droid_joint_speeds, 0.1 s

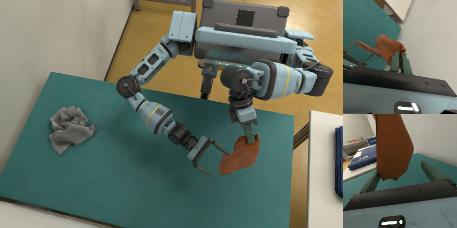R joints 103 40 -90 103 -118 -1 -168, 582 4 968, 43 90 -10, 90 -43 3, 110. L joints 157 4 -86 67 78 -115 162, 567 70 1275, 54 40 -74, 74 18 65, 6. Torso joints 377. Base. Camera 901 -79 2106, -40 -12 -91, -21 98 -4

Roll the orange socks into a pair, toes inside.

[0.00, 0.00, 0.00, 0.00, 0.00, 0.00, 0.00, 0.00, 0.00, 0.00, 0.00, 0.00, 0.00, 0.00, 0.00, 0.94, 0.000, 0.000, 0.000, 0.00]
